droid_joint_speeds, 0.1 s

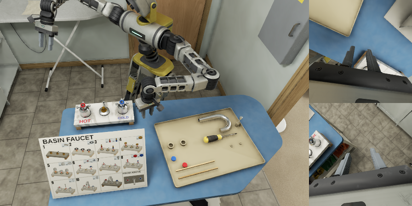R joints 139 64 -124 102 -78 70 20, 498 -318 297, 46 12 -88, 24 -97 0, 52. L joints 93 71 -89 111 -87 93 109, 397 325 151, 0 -1 -100, 93 -37 0, 32. Torso joints 432. Base. Camera 922 748 1040, -52 -38 -76, -63 77 5

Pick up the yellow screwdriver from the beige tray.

[0.00, 0.00, 0.00, 0.01, 0.00, 0.00, 0.00, 0.53, -0.18, 0.43, -0.03, -0.23, -0.18, -0.15, 0.29, 0.69, 0.000, 0.000, 0.000, 0.00]
